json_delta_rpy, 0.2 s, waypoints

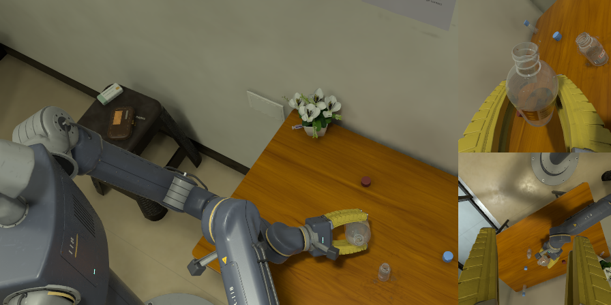R 429 -124 1136, 0 0 -100, -15 99 0, 110. L 727 32 850, 94 9 -32, -18 -68 -71, 60. Camera 502 -561 2272, -5 54 -84, 97 -16 -16

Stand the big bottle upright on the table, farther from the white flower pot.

{"right": {"position": {"x": -0.1, "y": 0.0, "z": 0.1}, "rotation": {"roll": -0.1, "pitch": 0.0, "yaw": 0.0}}, "left": {"position": {"x": -23.3, "y": 3.3, "z": 3.0}, "rotation": {"roll": -8.7, "pitch": 2.3, "yaw": -1.2}, "grip": 0.47}}
